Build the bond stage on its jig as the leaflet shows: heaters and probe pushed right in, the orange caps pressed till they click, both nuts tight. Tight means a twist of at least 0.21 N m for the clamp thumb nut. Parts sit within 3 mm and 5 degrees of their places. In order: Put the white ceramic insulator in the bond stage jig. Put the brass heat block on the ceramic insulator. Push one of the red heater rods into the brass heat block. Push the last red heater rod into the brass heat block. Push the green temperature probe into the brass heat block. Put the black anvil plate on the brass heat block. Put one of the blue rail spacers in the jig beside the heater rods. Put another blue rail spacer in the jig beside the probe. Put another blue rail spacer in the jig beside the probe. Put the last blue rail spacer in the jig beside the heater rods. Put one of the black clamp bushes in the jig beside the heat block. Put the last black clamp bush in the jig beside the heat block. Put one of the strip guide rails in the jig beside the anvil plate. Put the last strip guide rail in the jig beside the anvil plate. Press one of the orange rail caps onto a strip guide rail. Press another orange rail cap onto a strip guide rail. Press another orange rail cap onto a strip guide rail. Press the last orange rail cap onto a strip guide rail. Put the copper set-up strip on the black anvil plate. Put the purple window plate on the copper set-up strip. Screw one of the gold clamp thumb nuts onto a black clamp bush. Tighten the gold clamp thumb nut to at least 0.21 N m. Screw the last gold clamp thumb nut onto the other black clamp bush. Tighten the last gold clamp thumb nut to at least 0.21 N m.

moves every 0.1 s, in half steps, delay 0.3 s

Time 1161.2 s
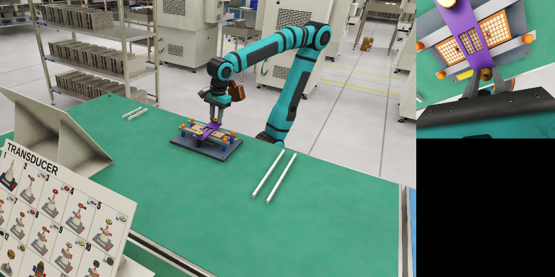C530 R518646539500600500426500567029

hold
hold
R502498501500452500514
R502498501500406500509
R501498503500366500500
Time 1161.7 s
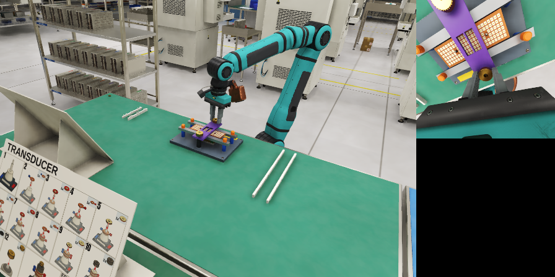C530 R518646539500600500427500569029

R501498503500350500500
R501498503502344501500
R501498503502344501500
R499498502502342501500
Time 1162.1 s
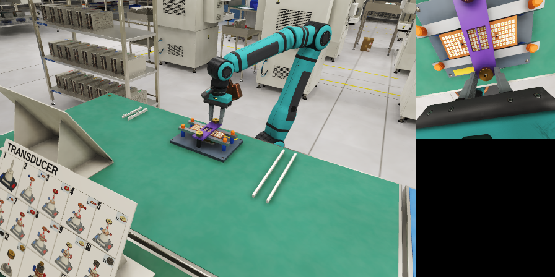C530 R519646539500600500405500530038

R499498502502342501500
R500498500500342500500
R502498501500342500500
R502498501500342500500
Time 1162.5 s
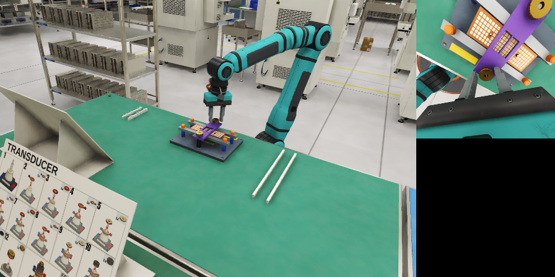C530 R518646539500600500413500451038

R501498503500342500500
R501498503500342500500
R501498503500342500500
R501498503500340500500
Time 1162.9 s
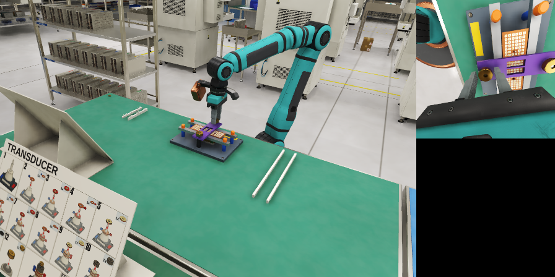C530 R519646539500600500477500403038

R501498503500340500500
R501500503500342500500
R501500503500342500500
R499498502500342500500
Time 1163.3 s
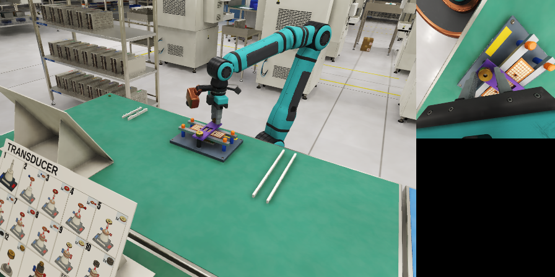C530 R519646539500600500556500417038

R499498502500342500500
R499498502500342500500
R501498503500342500500
R501498503501342498500
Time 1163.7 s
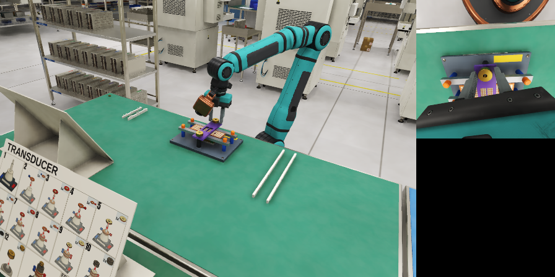C530 R519646539500600500599500486038

R502498501501342498500
R500498500501342498500
R500498500501342498500
R499498502500340500500
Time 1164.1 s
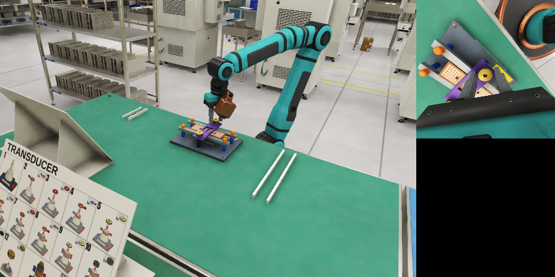C530 R519646539499600500577500563038

R501498503500348500500
R501498503500386500500
hold
hold
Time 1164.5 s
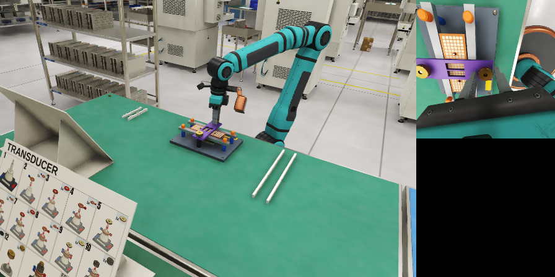C530 R518646539500600500506500600038

hold
hold
hold
R499500502500546500462
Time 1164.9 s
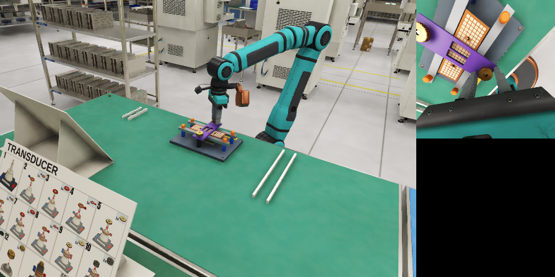C530 R519646539500600500467500594038

R499500502500592500500
R500500500500632500500
R500500500500650500500
R501500503500656500500
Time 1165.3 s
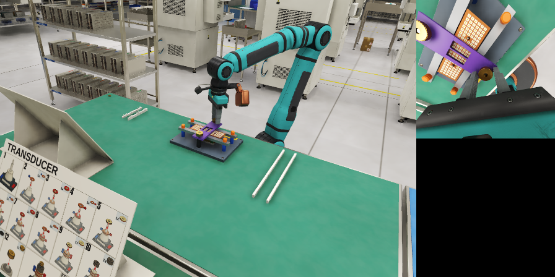C530 R519646539500600500475500597030

R501500503499658502500
R501500503499658502500
R501500503499658502500
R501500503497658501500
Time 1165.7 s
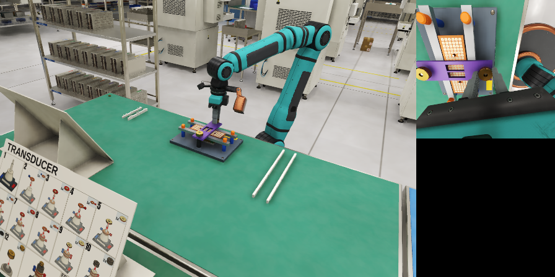C530 R519646539500600500549500587029

R501500503497658501500
R501500503499660502500
R501500503500660500500
R501500503500660500500
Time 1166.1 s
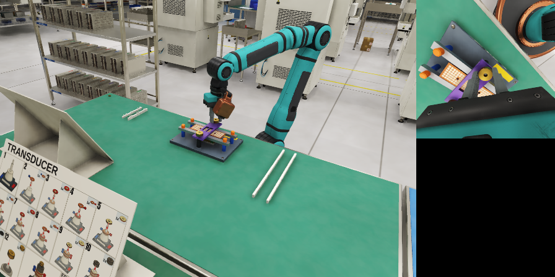C530 R518646539500600500597500523029

R503500504500658500500
R503500504500658500500
R503500504500658500500
R504500502500658500500
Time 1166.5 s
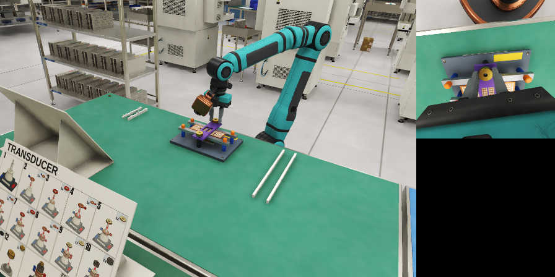C530 R518646539500600500582500443029

R504500502500658500500
R504500502500658500500
R504500502500660500500
R504500502498660499500
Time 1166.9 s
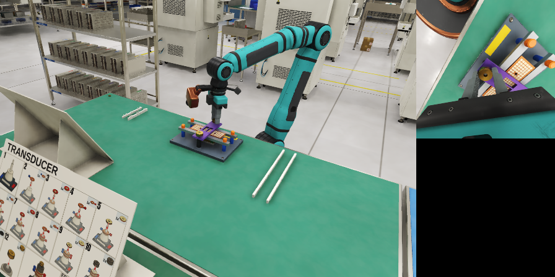C530 R518646539500600500514500401029

R504500502498660499500
R502500501498658499500
R502498501498658499500
R502498501498658499500
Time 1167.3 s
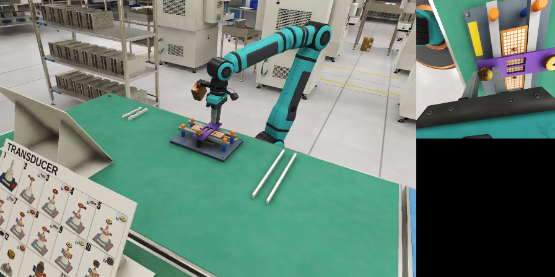C530 R518646539500600500436500423029

R502498501498658499500
R502498501498658499500
R502498501498652499500
R502498501498614499500
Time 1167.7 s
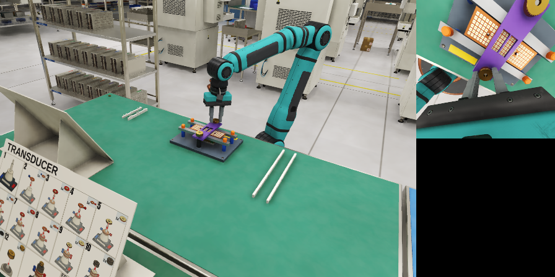C530 R518646539500600500400500495029

hold
hold
hold
hold
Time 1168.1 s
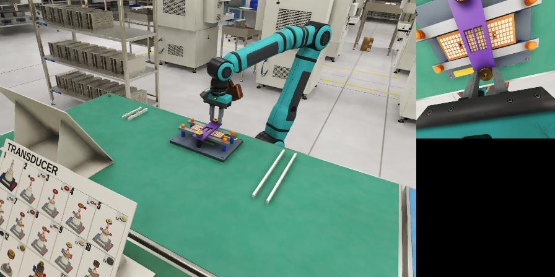C530 R518646539500600500422500563029

R502498501500502500500
hold
hold
hold
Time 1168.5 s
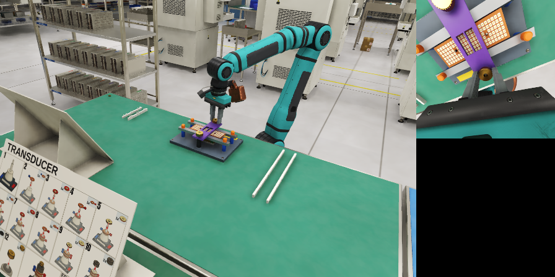C530 R518646539500600500427500569029

R502498501500454500515
R502498501500408500509
R502498501500368500500
R499498502500350500500
R499498502500344500500
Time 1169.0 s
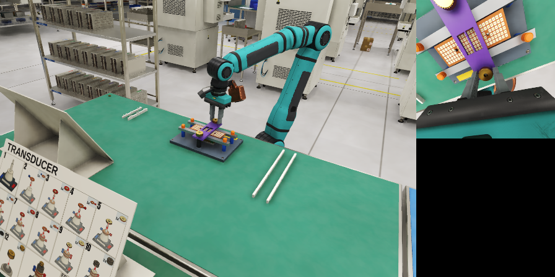C530 R519646539500600500417500556044

R499498502502342501500
R501500503502342501500
R502498501502342501500
R502498501500342500500
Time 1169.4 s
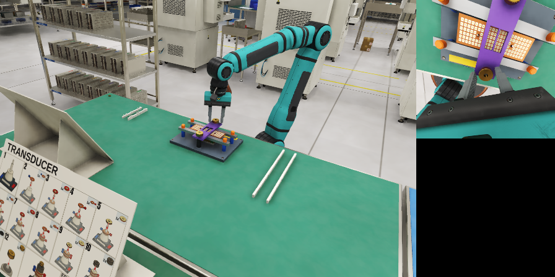C530 R518646539500600500402500481038

R502498501500342500500
R501498503500340500500
R501498503500340500500
R501498503500342500500
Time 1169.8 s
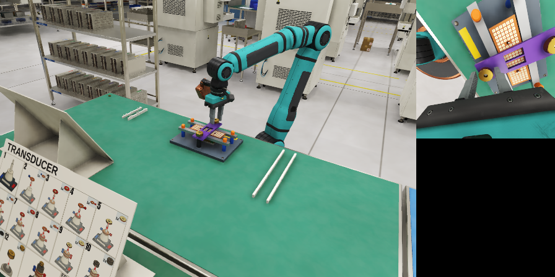C530 R519646539500600500448500415038

R499498502500342500500
R499498502500342500500
R501498503500342500500
R501498503500342500500
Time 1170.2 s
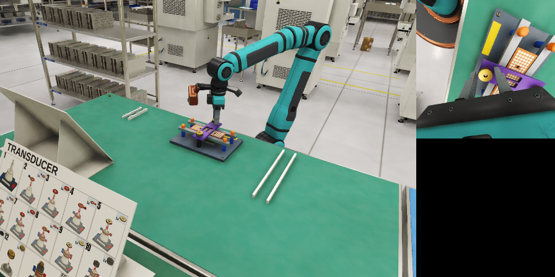C530 R519646539500600500528500404038

R501498503500342500500
R501498503500342500500
R499498502500342500500
R499500502500342500500
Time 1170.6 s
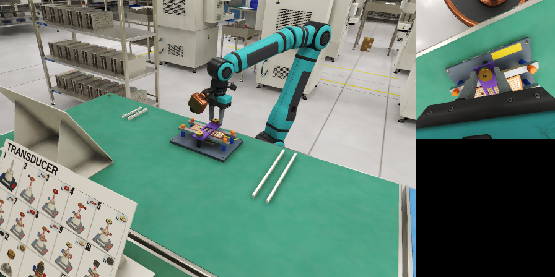C530 R519646539500600501590500456038

R499500502501340498500
R502500501501340498500
R502498501501342498500
R502498501501342498500
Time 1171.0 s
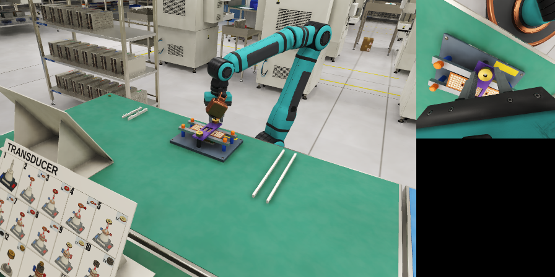C530 R518646539499600500593501536038

R499498502500342500500
R499498502500342500500
R499498502500350500500
R501498503502388501500
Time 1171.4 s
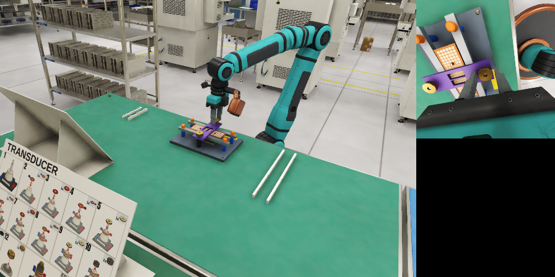C530 R519646539500600500536500593038

R501498503502432501500
hold
hold
hold
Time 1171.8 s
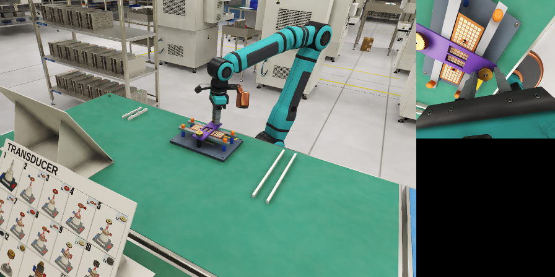C530 R519646539500600500472500596038

hold
hold
R500498500498546499462
R500498500498592499500
R500498500498632499500
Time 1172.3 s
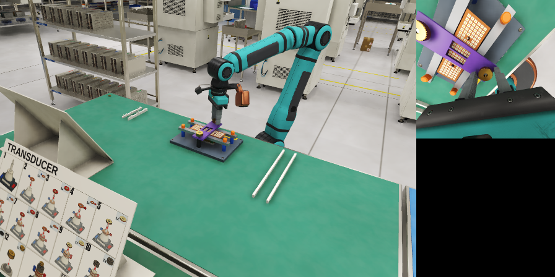C530 R519646539499600500467500594038

R501498503498650499500
R501498503498656499500
R501498503498658499500
R501498503498658499500
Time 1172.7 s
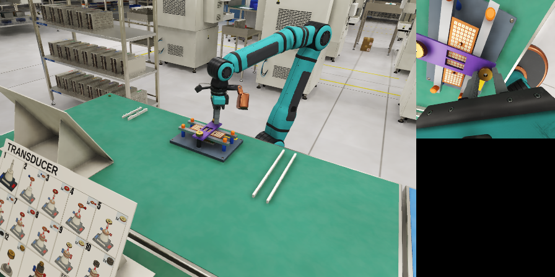C530 R519646539500600500510500599029

R501498503499658502500
R501498503499658502500
R501498503499658502500
R501498503499658502500
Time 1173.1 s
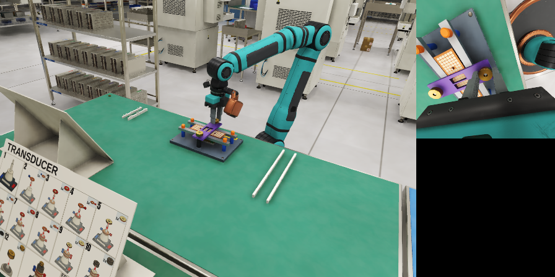C530 R518646539500600500580500560029

R501498503499660502500
R501498503499660502500
R503498504499660502500
R503498504500658500500
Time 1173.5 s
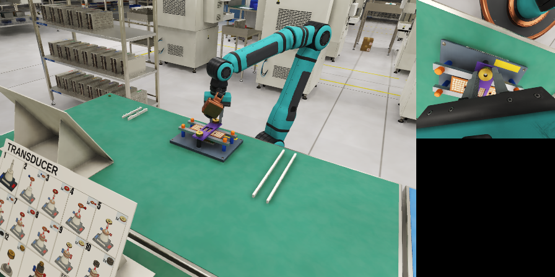C530 R518646539500600500598500482029

R503498504500658500500
R504498502500658500500
R504498502500658500500
R504498502500658500500
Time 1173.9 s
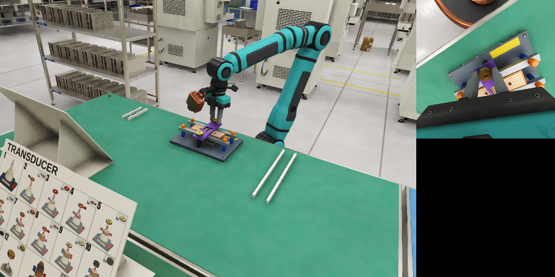C530 R518646539500600500553500415029

R504498502498658499500
R504498502498658499500
R504498502498660499500
R502498501498660499500
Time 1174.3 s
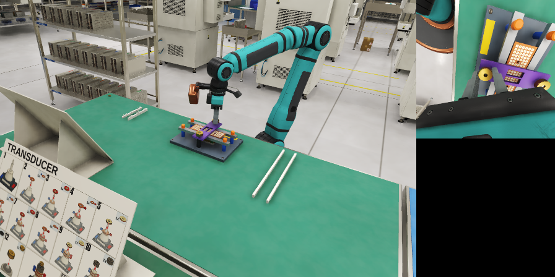C530 R518646539500600500473500404029

R502498501498660499500
R502498501498658499500
R502498501498658499500
R502498501498658499500
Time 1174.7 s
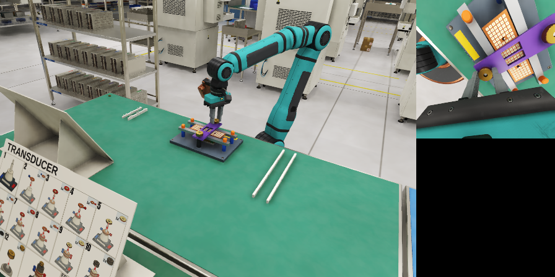C530 R518646539500600500411500455029

R502498501498650499500
R502498501498612499500
R502498501498568499500
hold
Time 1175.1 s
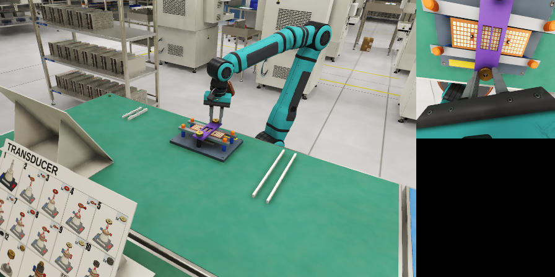C530 R518646539500600500406500535029

hold
hold
hold
R502498501500500500500
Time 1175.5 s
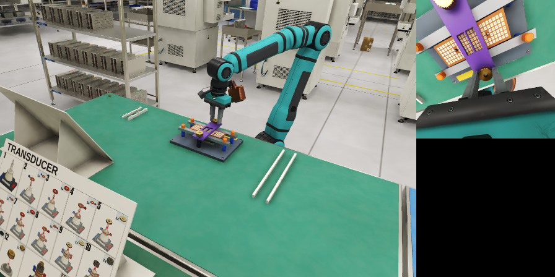C530 R518646539500600500426500568029

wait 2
R502498501500454500514
R502498501500408500509
R502498501500366500500
R499498502500348500500
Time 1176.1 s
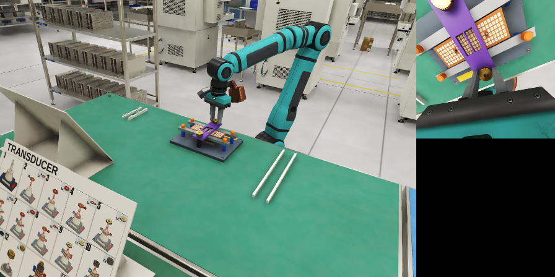C530 R518646539500600500427500568029

R499498502500342500500
R499498502500342500500
R501498503502340501500
R501498503502340501500
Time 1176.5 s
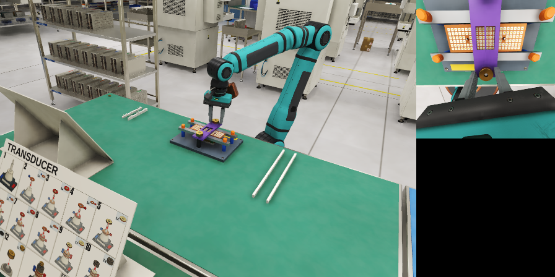C530 R519646539500600500401500510038

R502498501499340502500
R502498501500340500500
R502498501500340500500
R501498503500340500500
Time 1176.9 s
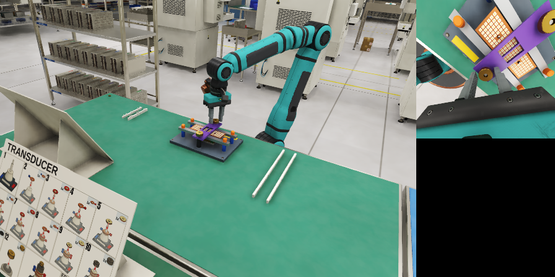C530 R518646539500600500426501433038

R501498503500340500500
R501498503500340500500
R499498502500340500500
R499498502500342500500
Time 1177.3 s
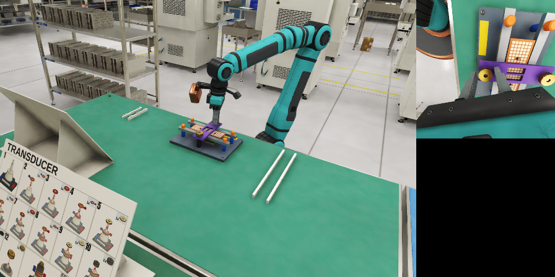C530 R519646539500600500500500400038

R499498502500342500500
R501498503500340500500
R501498503500340500500
R501500503500340500500
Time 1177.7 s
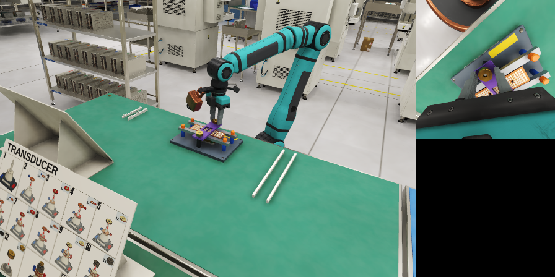C530 R518646539500600501574500433038

R499500502500340500500
R499500502501340498500
R500498500501340498500
R502498501501348498500
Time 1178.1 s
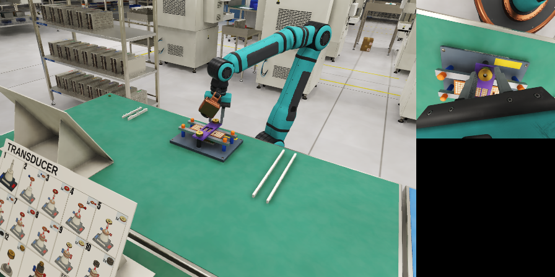C530 R519646539499600500600501510038

R502498501501386498500
R501498503
R499498502500470500500
hold
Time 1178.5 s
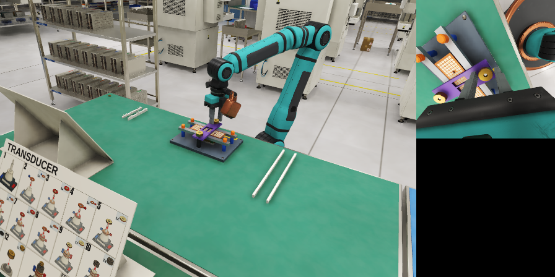C530 R519646539500600500561500579038

hold
R501498503
hold
R501498503500508500462
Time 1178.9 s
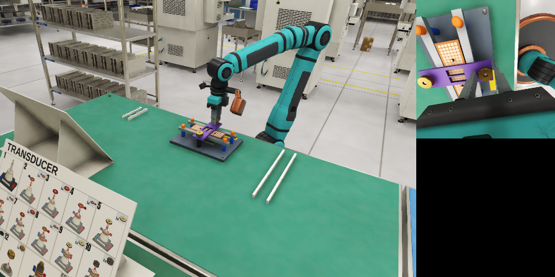C530 R518646539500600500543500590038

R501498503500546500500
R502498501500592500500
R501498503498628499500
R501498503498648499500
R501498503498654499500
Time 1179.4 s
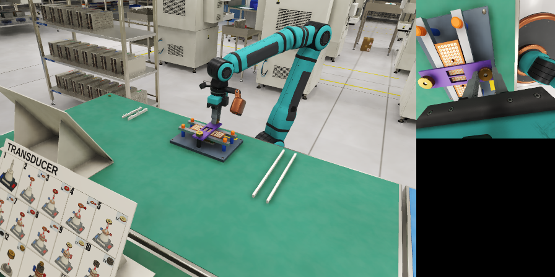C530 R518646539500600500552500585029

R501498503500656500500
R501498503499658502500
R501498503499658502500
R501498503499658502500
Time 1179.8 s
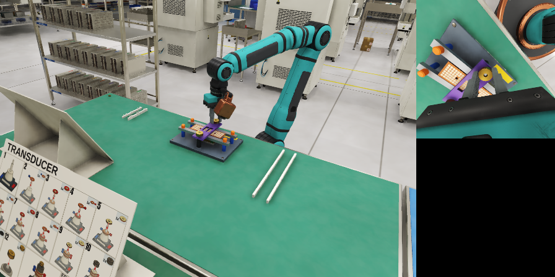C530 R518646539500600500596500527029

R501498503499658502500
R501498503499658502500
R504498502500658500500
R504498502500658500500
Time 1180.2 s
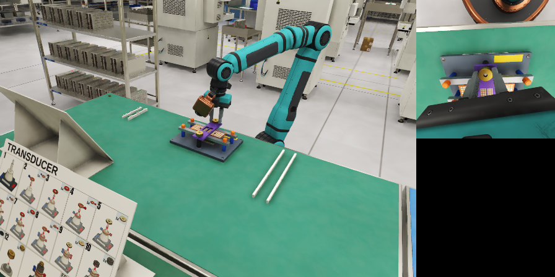C530 R518647539500600500585500448029

R504498502500658500500
R504498502500658500500
R504498502498656499500
R502498501498646499500
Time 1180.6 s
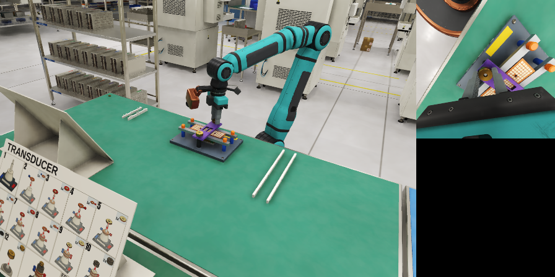C530 R518647539500600500520500402029

R501498503500634500500
R499498502500620500500
R501498503500608500500
R501498503500596500500
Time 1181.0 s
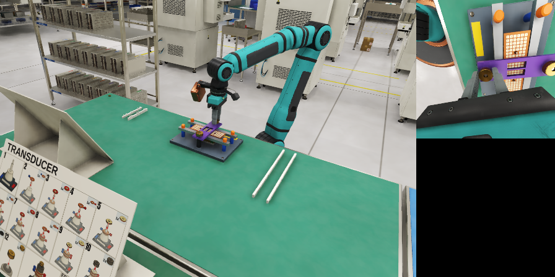C530 R519647539500600500444500417030

R501498503500586500500
R501498503500572500500
R501498503500560500500
R501498503500546500500
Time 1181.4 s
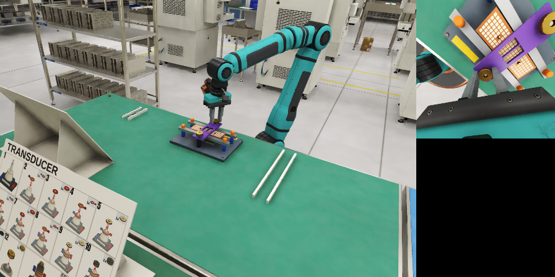C530 R518647539500600500408500460029

R502500501500532500500
R502500501500520500500
hold
hold
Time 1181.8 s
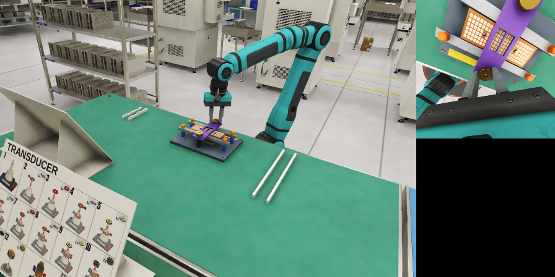C530 R518647539500600500401500489030

hold
hold
R501498503498508499500
R501498503498514499500
